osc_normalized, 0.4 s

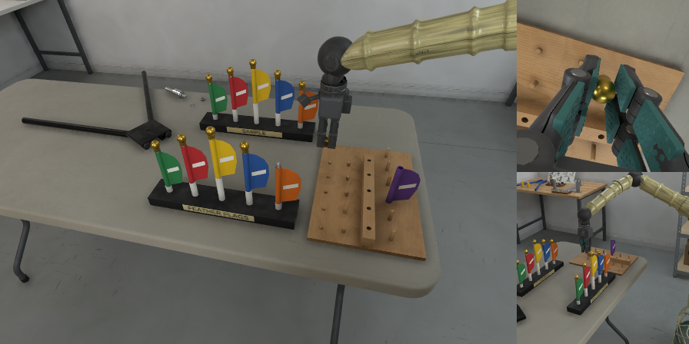R 803 -343 868, 1 0 -100, 75 -66 1, 18. Camera 235 129 1394, 68 -31 -66, -45 -89 -5

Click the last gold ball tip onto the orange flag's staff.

[-0.196, 0.439, 0.268, 0.000, 0.000, 0.000, 1.00]
